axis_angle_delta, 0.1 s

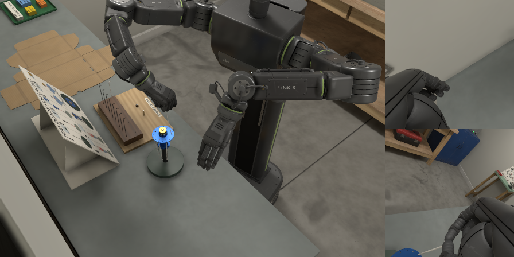R 461 -75 294, 0 0 -100, -39 92 0, 0, tips 14 33 90, 16 42 91, 6 38 53, -9 35 47, -18 35 43. L 546 159 347, 0 0 -100, -100 0 0, 81, tips 13 10 103, 18 -89 104, 3 -90 105, -11 -90 102, -24 -88 86. Base. Camera 1070 479 1155, -52 -39 -76, -60 80 0

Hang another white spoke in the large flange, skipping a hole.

right position: 0.0 0.1 -0.6; rotation: -0.97 0.15 -0.18 0.1; thumb: 0.2 0.8 -0.5; index: 0.2 -0.8 -0.6; middle: 0.0 0.0 0.0; ring: 0.0 0.0 0.0; little: 0.0 0.0 0.0
left position: 0.0 0.0 0.0
base: 0.0 0.0 0.0
